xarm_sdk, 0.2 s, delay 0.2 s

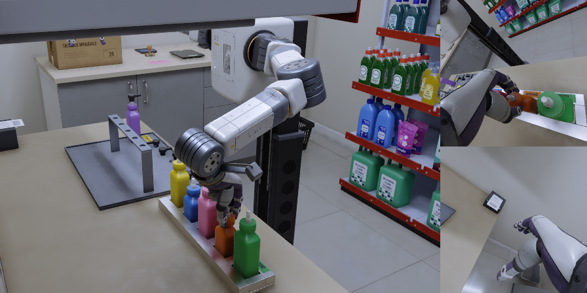R 492 -434 325, 0 0 -100, 100 0 0, 96, tips 15 -12 123, 21 106 124, 4 106 125, -13 107 122, -28 104 102. L 404 591 112, 0 -1 -100, 77 64 0, 24, tips 15 -27 124, 24 -66 125, 6 -66 125, -10 -42 56, -22 -42 51. Base. Camera 792 1346 640, -40 -83 -39, -90 43 1
right.set_servo_cartesian([491.6, -433.9, 325.0, -180.0, 0.0, 90.0])
right.set_gripper_position(850)
right.move_thumb(15.0, -12.0, 123.1)
right.move_index(21.1, 105.6, 124.2)
right.move_middle(4.0, 106.3, 125.3)
right.move_ring(-12.5, 106.7, 121.6)
right.move_little(-28.1, 104.4, 102.2)
left.set_servo_cartesian([404.1, 591.3, 112.0, -179.8, 0.2, 130.0])
left.set_gripper_position(213)
left.move_thumb(15.2, -26.9, 123.9)
left.move_index(23.7, -65.7, 124.9)
left.move_middle(6.0, -66.3, 124.9)
left.move_ring(-9.8, -42.1, 56.3)
left.move_little(-21.9, -41.9, 51.1)
base.move(0.0, 0.0, 0.0)

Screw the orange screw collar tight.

right.set_servo_cartesian([491.7, -434.2, 324.8, -180.0, 0.0, 90.0])
right.move_thumb(14.9, -12.0, 123.1)
left.set_servo_cartesian([403.2, 591.4, 112.0, -179.8, 0.2, 145.3])
left.set_gripper_position(276)
left.move_thumb(15.2, -22.9, 123.9)
left.move_index(23.7, -70.3, 125.2)
left.move_middle(6.0, -70.7, 125.1)
left.move_ring(-9.8, -41.5, 56.7)
left.move_little(-21.6, -42.0, 51.0)
base.move(0.0, 0.1, 0.0)
